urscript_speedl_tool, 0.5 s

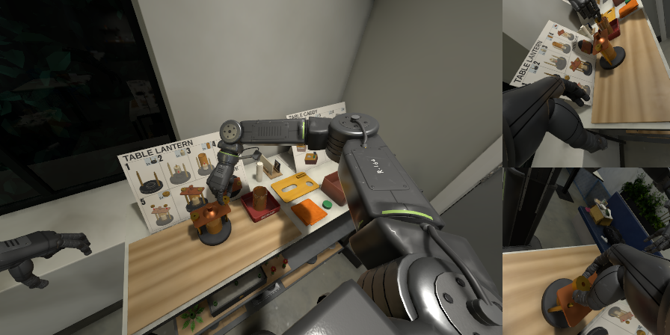R -80 411 340, 0 100 -1, -45 -1 -89, 11, tips 13 23 104, 13 56 105, 6 38 53, -8 35 48, -18 35 43. L -392 385 139, 1 100 0, -49 0 -87, 60, tips 13 -3 105, 20 -76 105, 5 -76 105, -9 -34 55, -18 -33 50. Base. Camera 591, 0 64 77, 100 0 0

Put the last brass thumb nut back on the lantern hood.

speedl(in_tool([-0.011, -0.009, 0.044, 0.00, 0.01, -0.16]), a=5) # right
rq_move(255) # right
set_thumb([0.000, 0.000, 0.000]) # right
set_index([0.000, 0.000, 0.000]) # right
set_middle([0.000, 0.000, 0.000]) # right
set_ring([0.000, 0.002, -0.002]) # right
set_little([0.000, 0.000, 0.000]) # right
speedl(in_tool([0.000, 0.001, 0.000, 0.00, 0.00, 0.00]), a=5) # left
rq_move(63) # left
set_thumb([0.000, 0.000, 0.000]) # left
set_index([0.000, 0.000, 0.000]) # left
set_middle([0.000, 0.000, 0.000]) # left
set_ring([0.000, 0.000, 0.000]) # left
set_little([0.000, 0.000, 0.000]) # left
set_base([0.000, 0.000, 0.000])
